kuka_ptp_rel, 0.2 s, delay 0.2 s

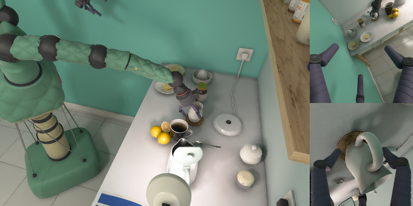R joints 32 75 3 28 -23 35 39, 739 -595 53, 41 -24 -88, 82 52 24, 92. L joints -4 -8 27 116 78 27 58, 501 32 416, 52 -70 -50, -79 -61 2, 102. Torso joints 260. Camera 169 -1190 869, 35 64 -69, 88 -48 1

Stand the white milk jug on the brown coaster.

R: PTP_REL {A1 -0.80, A2 -9.35, A3 4.29, A4 7.30, A5 -2.55, A6 -1.53, A7 3.28}
